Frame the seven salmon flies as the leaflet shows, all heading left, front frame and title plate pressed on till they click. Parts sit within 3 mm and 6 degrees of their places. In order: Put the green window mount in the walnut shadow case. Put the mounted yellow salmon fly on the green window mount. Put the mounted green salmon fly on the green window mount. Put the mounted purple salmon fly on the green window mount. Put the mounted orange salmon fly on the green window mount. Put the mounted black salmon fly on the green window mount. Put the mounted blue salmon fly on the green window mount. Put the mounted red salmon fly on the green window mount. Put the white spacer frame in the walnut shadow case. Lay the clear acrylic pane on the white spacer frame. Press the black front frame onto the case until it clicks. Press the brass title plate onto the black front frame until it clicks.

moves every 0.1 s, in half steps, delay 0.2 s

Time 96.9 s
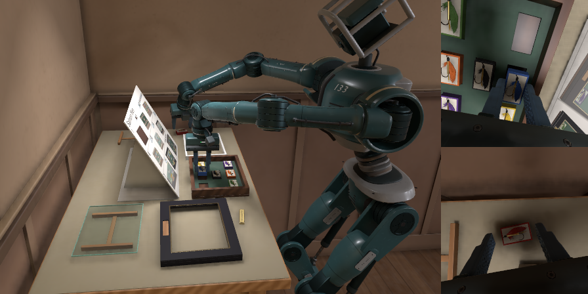C524 R462657654486588545595499532063e540583646 L490657547500600499401500490029e539585493

R502512498 L502514500502500498500
R500516500 L500512498
R500518500 L500510500
R500518500 L500510502
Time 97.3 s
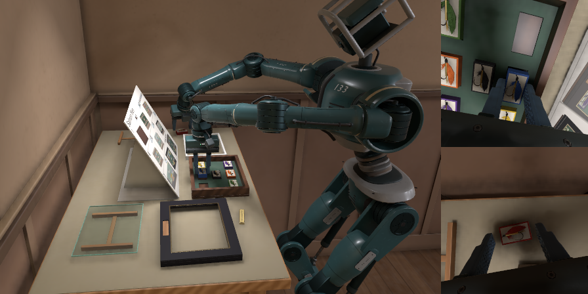C524 R462659654486588545595499532063e539584646 L491659547502600500401501490029e539587493

R500514500 L500508500
L500508500
L500508500
hold
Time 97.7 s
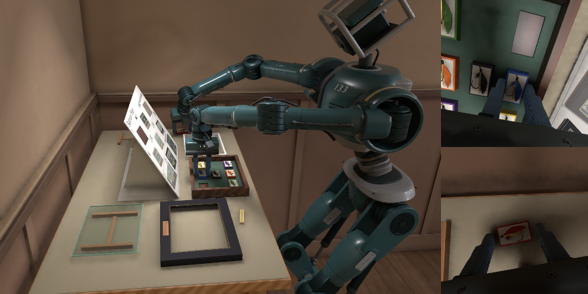C524 R462662654486588545595499532063e539586645 L491661547502600500401502490029e539588493

hold
R500500500500500500460 L500500500500500500510
R500500500500500500460 L500500500500500500507
R500500500500500500460
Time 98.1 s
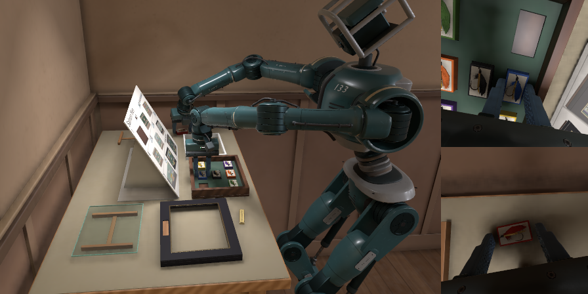C524 R462662654486588545595499532062e539586645 L491662547502600500401502490030e539589493

R500500500500500500460
R500496500500500500490 L500496500
R500476500500500500490 L500474500
R501450496500498500490e509468509 L501452496500502500500
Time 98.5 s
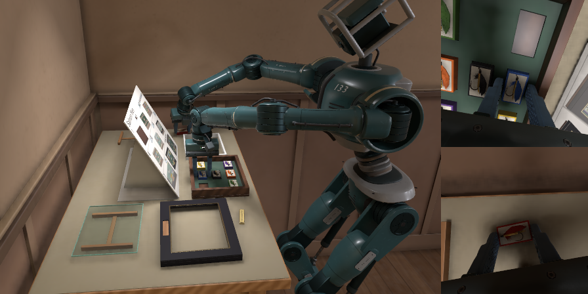C524 R462662654486588545595499532049e539586645 L491662547502600500401502490036e539588493

R506434477500492500500 L506444473500518500500
R512432451500484500500 L512448447500536500500
R518448424502478500500 L514464427502550500500
R523470403500472500500 L519480418500556500500
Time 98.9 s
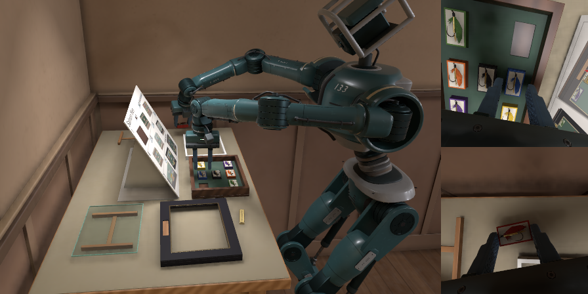C524 R463651651483588545593499536049e541580647 L491652543501600500400501499036e539583489

R523488393500468500500 L519492416500558498500
R525496391500466500500e496484490 L519494416500560498500
R527502390500466500500e491480481 L518498414500560500500
R526502388500466500500e486486476 L518498414500560500500
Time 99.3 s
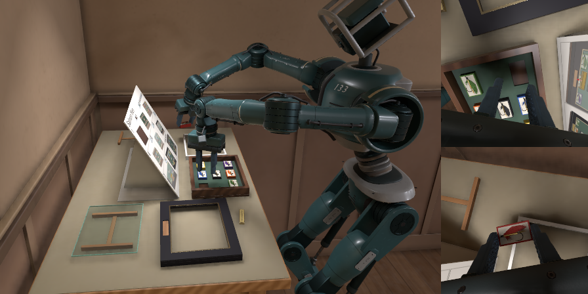C524 R468645630474587541583499556049e543575649 L495648526501600500408501540036e541579471

R525500391500466498500e484492474 L519498416500560498500
R525500391500466498500e481494469 L519498416500558500500
R526502388500466500500e480490463 L518498414500558500500
R526502388500464500500 L520498414500560500500
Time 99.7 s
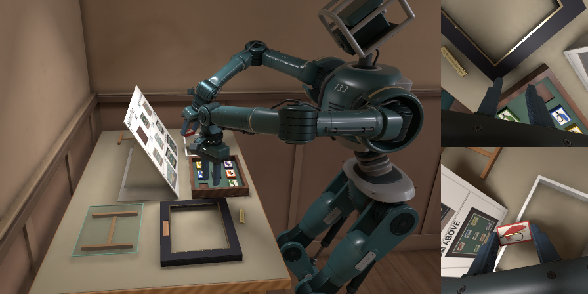C524 R474645607465587533566499575049e540571644 L499648508501600500435500576036e547578454

R524500389500464500500 L519498420500558498500
R526500388498466500500 L516498426500552498500
R526500388500466500500 L511498443500540500500
R526500388500466500500e478496441 L508498462500526500500
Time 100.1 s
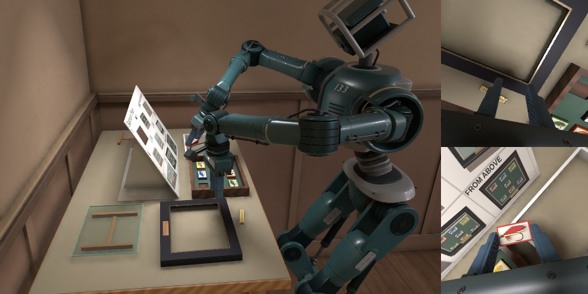C524 R480645582457587523544498590049e535570635 L503647490501600501472500596036e556579440

R527500390500466500500e482492438 L503500483500514500500
R526500388498464498500e483496436 L501500496
R524502389500464498500
R526506388500466500500 L500500500
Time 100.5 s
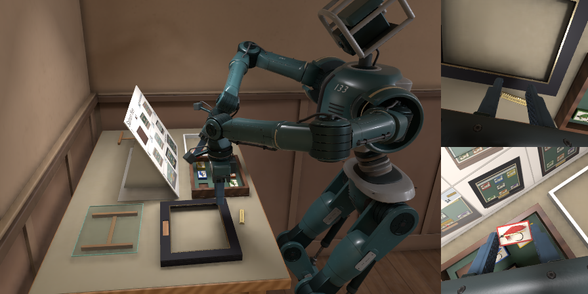C524 R486646558453587511520498598049e530569622 L505647483501600501490499599036e561579434

R525516395500468500500
R521524407498470500500
R514532437498480500500
R509532466498488500500
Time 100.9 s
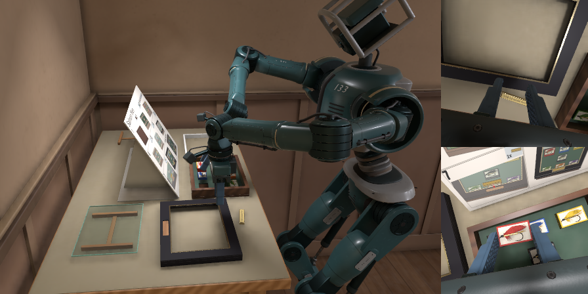C524 R492648535452588500495498600049e527571607 L505647483501600501489499599036e561579434

R504522487
hold
hold
hold
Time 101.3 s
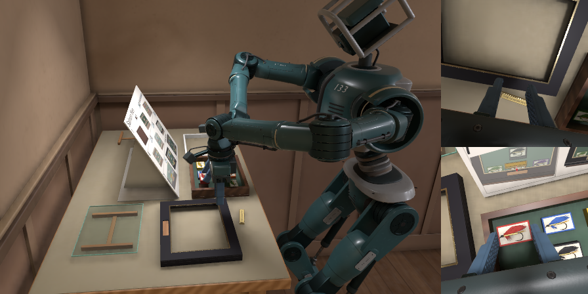C524 R493653528453588495487499599049e526576601 L505647483501600501489499599036e561579434

R498516500502500500500e500500488
R496530499502502498500e498514488
R498528498e498514490
R498516500500500500500e499508494
R500508500e499504496
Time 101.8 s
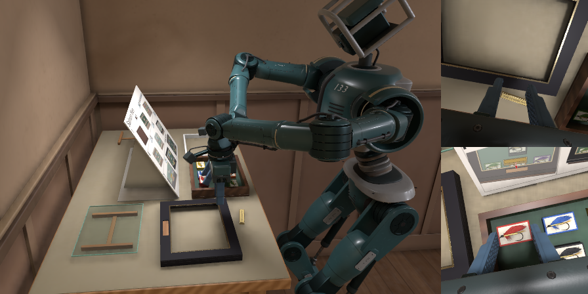C524 R493657528453588496487498599049e526577599 L505647483501600501489499599036e561579434

R502508500e500504498
R500510500e500506498
R500508500e500506498
R500506500e500504498
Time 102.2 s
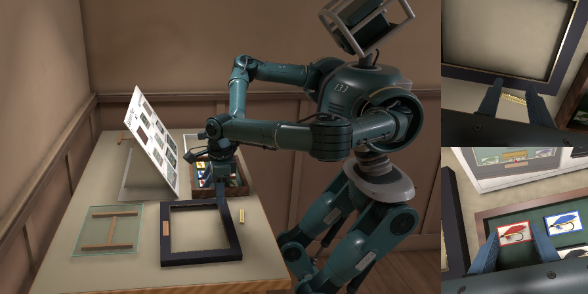C524 R493659528453588496487498599049e526578598 L505647483501600501489499599036e561579434

Re500500498
hold
hold
R500502502500500500510
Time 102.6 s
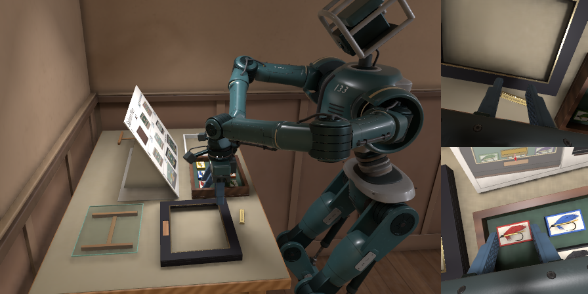C524 R493660528453588496487498599049e526579598 L505647483501600501489499599036e561579434

R500502502500500500507
hold
hold
R500496500
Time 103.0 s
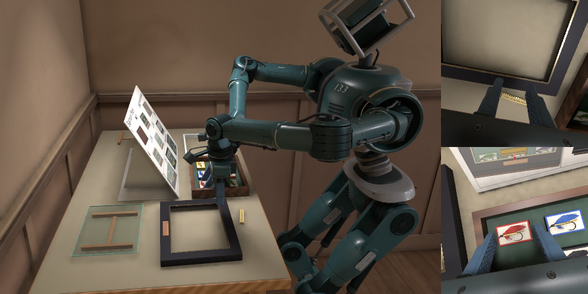C524 R493661528453588495487498599056e526579598 L505647483501600501489499599036e561579434

R500474498
R501450504502498498500
R506442527501482494500
R511448557502466489500
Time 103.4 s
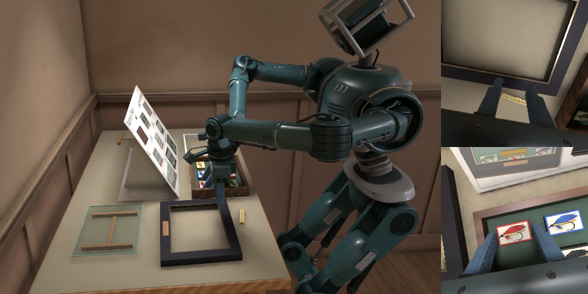C524 R493659528453588496487498599056e526578599 L505647483501600501489499599036e561579434

R517466580504452485500
R521482590505444483500
R524494595507442483500
R522498596510442484500
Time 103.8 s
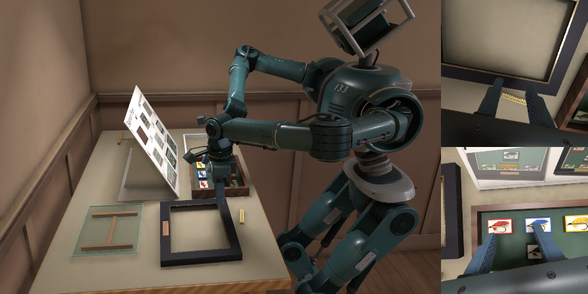C524 R495648539462592488466498594056e528571615 L505647483501600501489499599036e561579434

R522500596512440486500e538502583
R524502595514440488500
R523502593516442487500
R522500596516442489500
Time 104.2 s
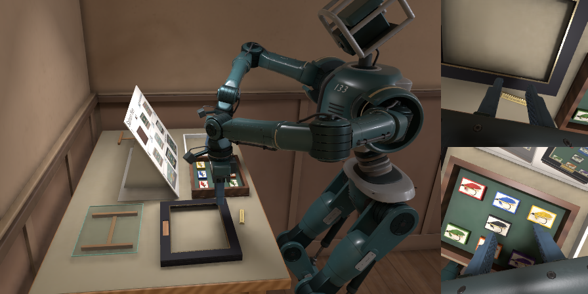C524 R500647560480596482429499570056e536572637 L505647483501600501489499599036e561579434

R522500598517440491500
R524502595519440493500
R522508596519440495500e535500539
R521516592518442497500
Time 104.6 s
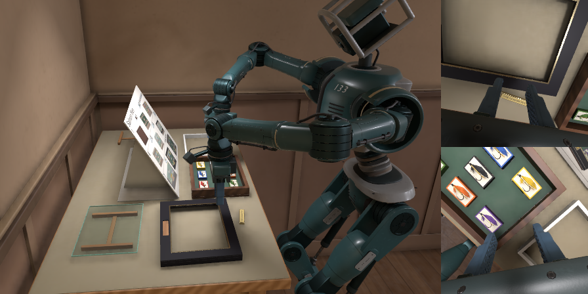C524 R505647580495599487406500533056e544574651 L505647483501600501489499599036e561579434

R516528576516454499500
R513540555512466500500
R506544527506482499500
R501540508
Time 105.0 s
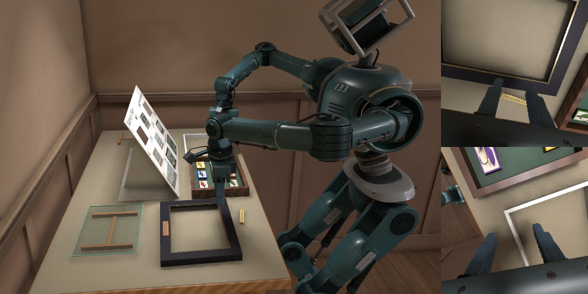C524 R509650599501600499400501493056e552575659 L505647483501600501489499599036e561579434

R500524502
R500508500
hold
hold
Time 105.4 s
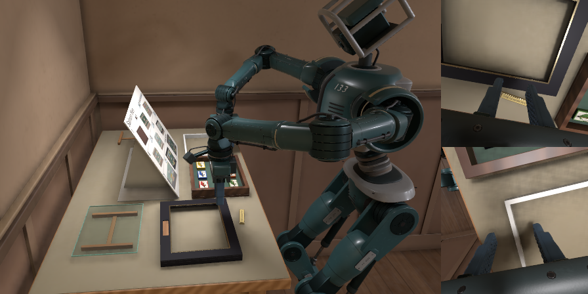C524 R510658603501600502401502485056e552578659 L505647483501600501489499599036e561579434

R500506500500500502468
R500514500
R500516500
R500514500
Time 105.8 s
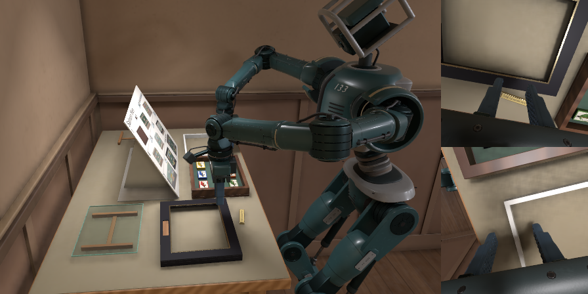C524 R510659602500600502401501485049e552578659 L505647483501600501489499599036e561579434

hold
hold
hold
R500500500500498500476 L489494498492510499477
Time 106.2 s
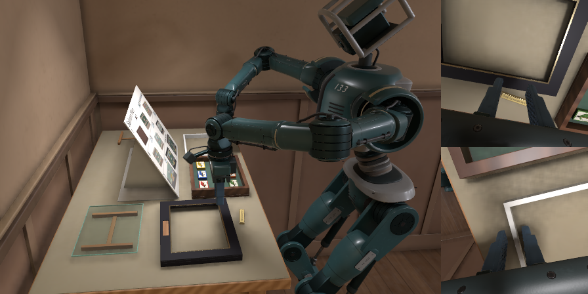C524 R510661603500600502401501485024e551579659 L505647483501600501489499599036e561579434

L475486494484524499500
L458486493476538500500
R500496500 L450492490470548503500
R500478500 L447496488466552505500
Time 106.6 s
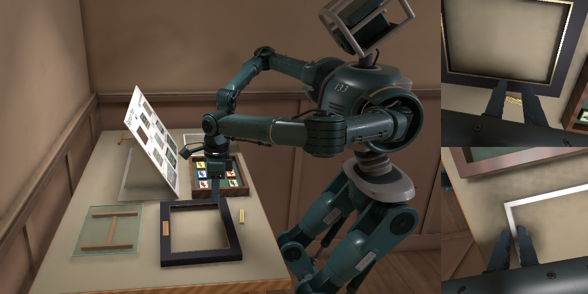C524 R510661603500600502401501485009e551579659 L501645482501600493501507600020e559578437

R500456500 L445496489467552509500e476484540
R500446500e509476505 L445498489468552513500e483484533
R499444496 L445498489470552517500
R504444473 L446500491473552519500
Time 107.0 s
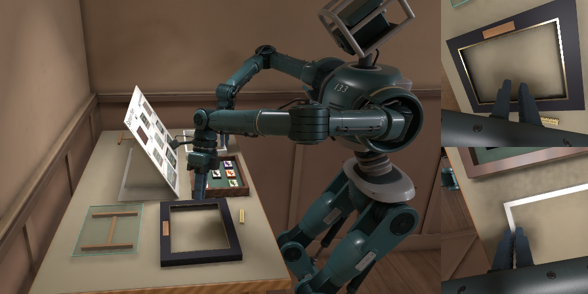C524 R510655603500600502401501485006e552578660 L489644480489595471537531587013e552575447

R511450445500502498500 L446500491473552521500
R516464422 L445500489476552524500
R517480408500500498500 L445502487478552526500
R521492403499500496500e451480437 L445506489482552527500
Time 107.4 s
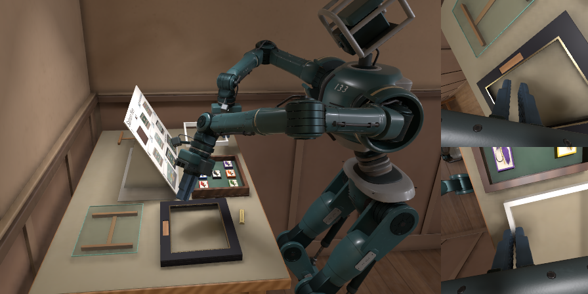C524 R512643592501600502401501486006e549572655 L476644477458583462562557555013e551574449

R521496403e455478434 L445508489484552529500
R518496402498500498500 L445514487487552532500
R518498402498500498500 L447520488491550532500
R520498401498502498500 L460534492494540525500
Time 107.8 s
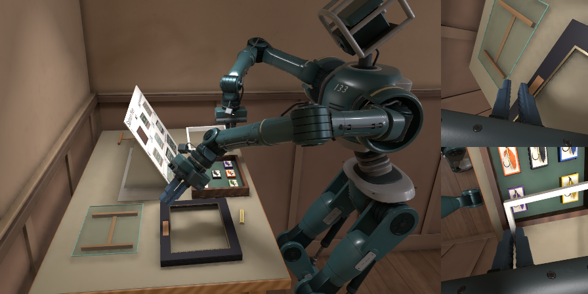C524 R516642574503600502401503486006e541568644 L465646475433568472564573525013e553576445

R521498403498502498500 L473542494497528519500
R521502403498500498500 L485542496500516510500
R519506404498500498500e476498415 L496534499
R516512414498500498500e483500420 L500520500
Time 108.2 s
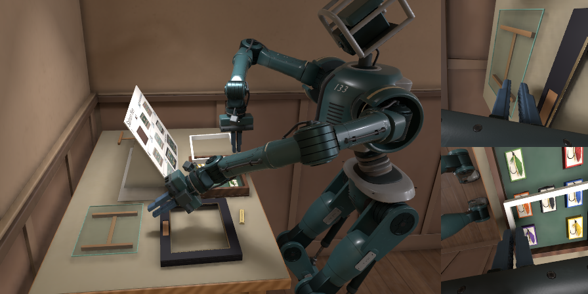C524 R521642553504600501401504487006e533567627 L458653474417555490555584506013e556584440

R515520429
R510526452
R504524475498500500500
R501516492
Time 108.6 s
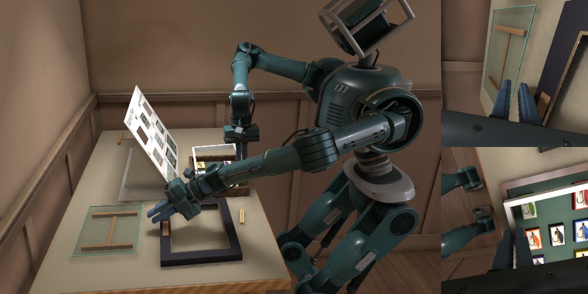C524 R524646536505600500401505487006e528568610 L457657473417554491554584506013e556588440

hold
hold
hold
R500504500 L489510498
R498510500502500502500 L479518497502500502500
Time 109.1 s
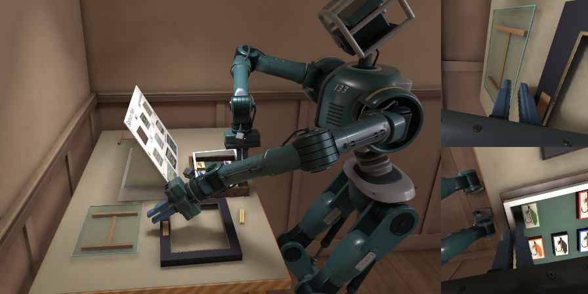C524 R525648534505600499401505487006e527571607 L457657473417554491554584506013e556588440

R498512500 L473524498e485516521
R500510502 L473520498
R497506505 L478514500
R495504505 L484510499
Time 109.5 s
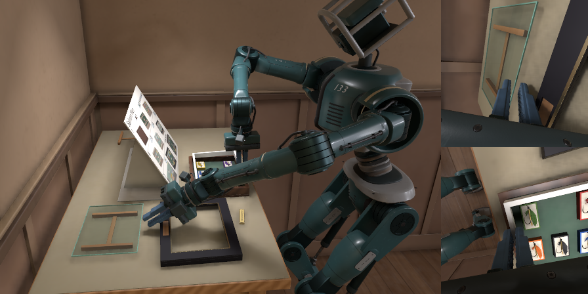C524 R524650534505600500401505487006e527571606 L454660473416554491554584507013e554591442

R496508503501500504500 L488506498
R498514500503500506500 L489502498
R500516500505500507500 L492500499
R500516500503500508500 L492500499
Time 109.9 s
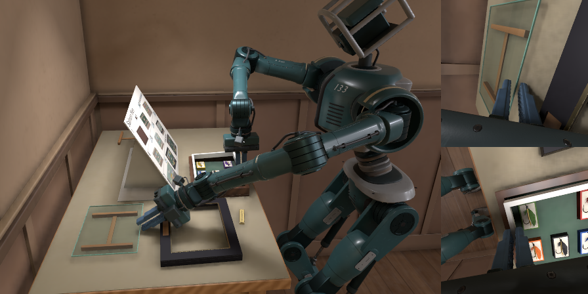C524 R524652535504600500401504487006e527572606 L450663473416554492554584507013e552593446

R502518500
R502516498
R500512498502500498500
R500506500501500496500
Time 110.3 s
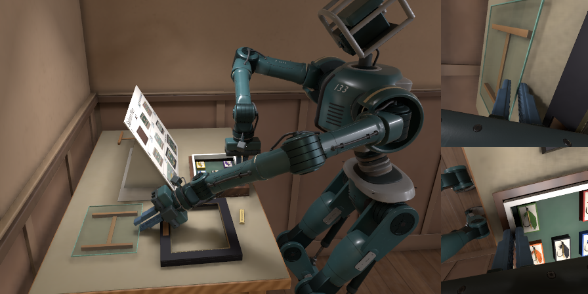C524 R524655535499600502401500487006e527572604 L448663473416554492554584507013e551593447

R500502500501500496500
hold
R500500500500500498500
L500500500
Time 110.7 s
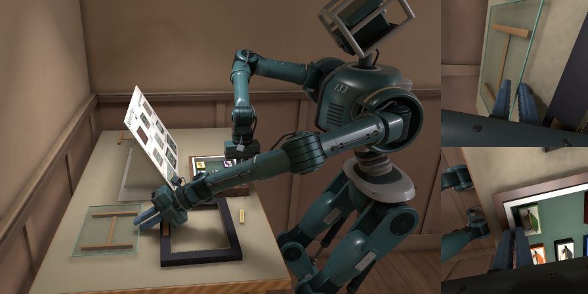C524 R524657534502600503401502487006e527574603 L448663473416554492554584507013e551593447

hold
hold
R500500500500500500540 L500500500500500500497
R500500500500500500540
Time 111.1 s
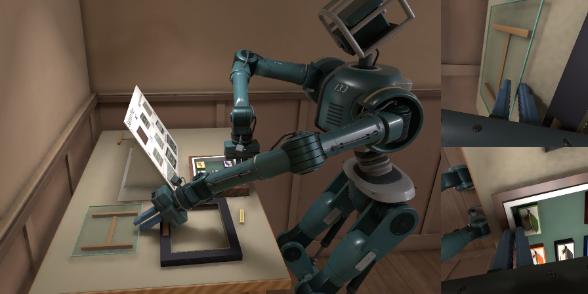C524 R524657534503600503401503487006e527574603 L448663472416554492554584507013e551593447

R500500500500500500540
R500500500500500500540 L500500500500500500497
R500500500500500500540
R500500500500500500533
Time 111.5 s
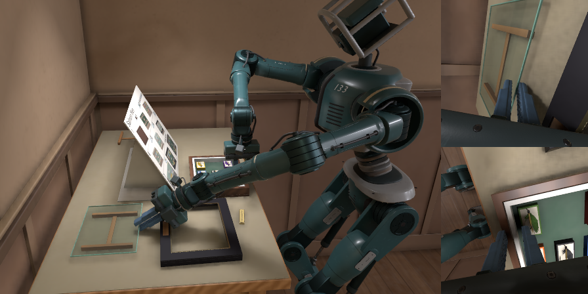C524 R524657534503600503401503487028e527574603 L448663472416554492554584507010e551593447

hold
hold
hold
hold
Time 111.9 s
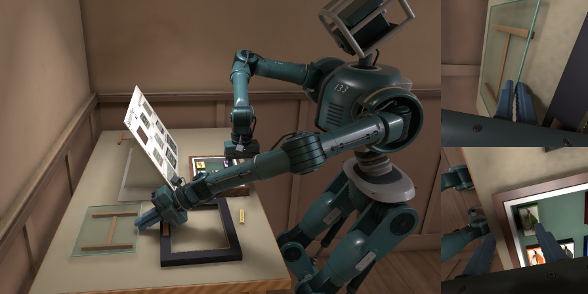C524 R524657534503600503401503487064e527574603 L448663472416554492553584507006e551593447

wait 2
R500494500 L500494500500500498500
R500486500 L500486500499500496500
R511476502 L498470498501500494500
R532468507e503490504 L496456499502500489500e500464500
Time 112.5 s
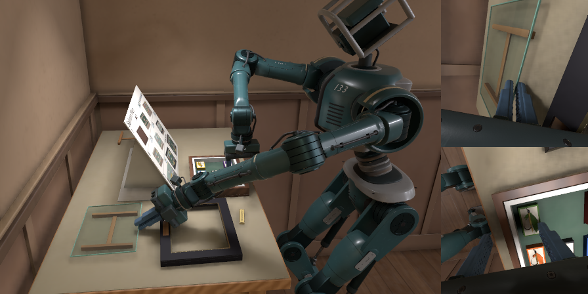C524 R524656534503600503401503487070e527574603 L448662472417554491554584507006e551593447

R557468515500500502500e508468515 L488442498502500486500e496458503
R580474521e510460515 L479434497501500482500e494458513
R593482523500500502500 L471430497501500482500
R597488525 L465436498501500484497
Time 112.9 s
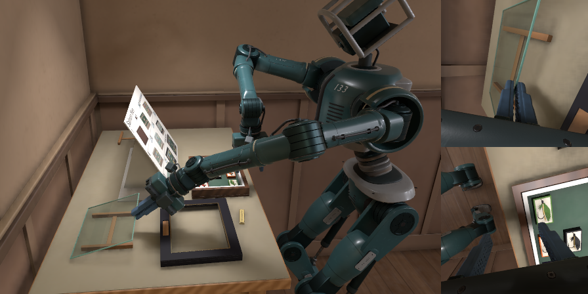C524 R532650537501600503401502487070e528570606 L446652472422561492561579507005e551586447

R593492525500500502500 L467450499502500486500
R589492524 L476466500502500489500
R574494518500500500500 L488484500501500494507
R553494512 L494494499
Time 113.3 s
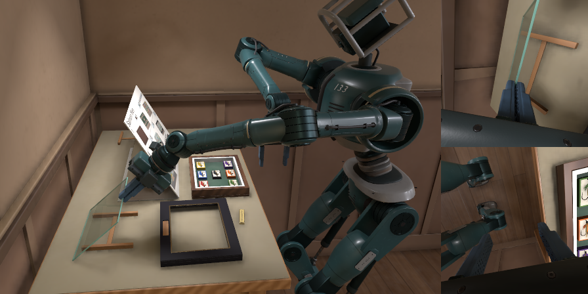C524 R553647542499600503401499487070e529563607 L439640471429570492570571508002e548579453

R532496507e505488491 L498498500
R513500504500500500500
hold
hold
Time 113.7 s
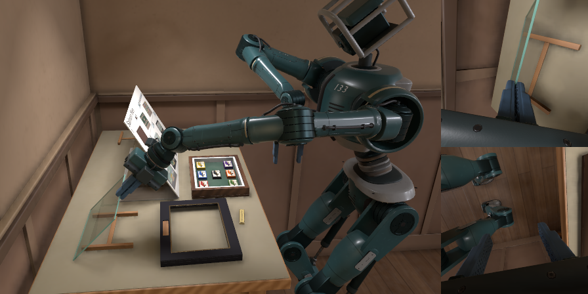C524 R563646545499600502401499487070e530560605 L438638471431572493571570508003e546580456

hold
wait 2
R496482511 L500486500500500502490
R488462526 L498472500
R481442544 L498462500
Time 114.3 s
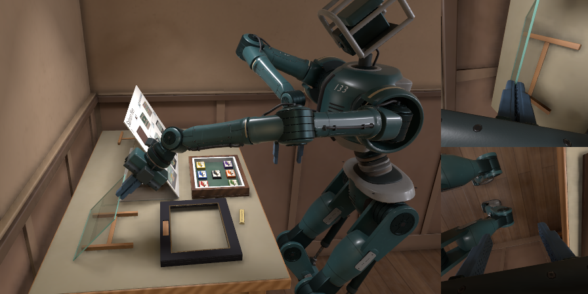C524 R562646545499600502401499487070e531560605 L438638471431572493571570508003e546580455

R476430553 L502462502
R473422557 L519452503
R473420559 L540442508
R475420559500500500500e549484591 L566452509
